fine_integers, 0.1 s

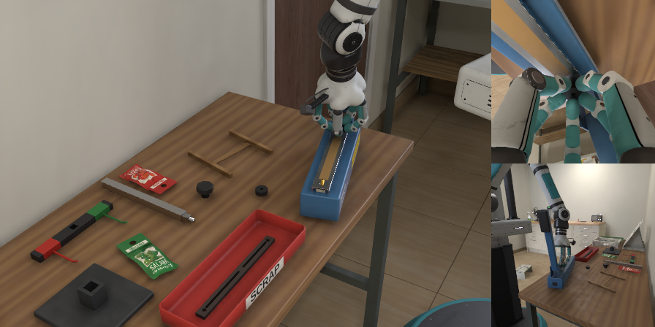R 412 223 94, 18 -25 -95, 58 -75 31, 17, tips 0 -18 144, 17 -5 146, 8 14 144, -10 13 144, -17 -5 145. Base. Camera -346 1079 731, 66 -52 -54, -63 -78 -3
41207,22310,9449,26883,9100,1237,1720,0,-1782,14441,1730,-474,14582,784,1386,14375,-998,1258,14389,-1695,-519,14465,0,0,0

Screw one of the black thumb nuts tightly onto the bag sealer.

41185,22274,9176,27956,5353,1760,220,0,-1682,14441,1530,-374,14482,784,1286,14375,-898,1058,14289,-1395,-519,14365,-2,-2,0
